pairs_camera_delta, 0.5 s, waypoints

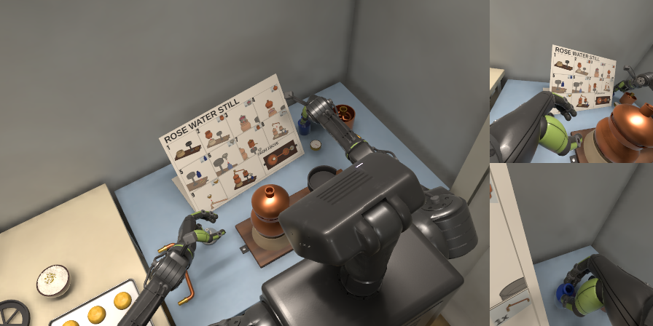R 205 -157 1575, -22 44 87, 40 -77 49, 18, tips 15 27 124, 24 59 126, 6 60 126, -10 40 66, -22 39 60. L -77 169 1245, 75 -3 66, 50 68 -53, 32, tips 15 -23 124, 23 -70 125, 6 -70 125, -10 -40 66, -21 -39 59. Base. Camera 1274, -9 -58 -81

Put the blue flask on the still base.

R: position x=-1 y=-8 z=-12 grip=-17 thumb thumb_x=+1 thumb_y=+16 thumb_z=-4 index index_x=-1 index_y=-8 index_z=-3 middle middle_x=-1 middle_y=-8 middle_z=-3 ring ring_x=+0 ring_y=+0 ring_z=-5 little little_x=+1 little_y=+1 little_z=-5 | L: position x=+0 y=+0 z=+0 thumb thumb_x=+0 thumb_y=+0 thumb_z=+0 index index_x=+0 index_y=+1 index_z=+0 middle middle_x=+0 middle_y=+0 middle_z=+1 ring ring_x=+0 ring_y=+0 ring_z=+0 little little_x=+0 little_y=+0 little_z=+0 | base forward=+0 left=+0 turn_left=+0.0
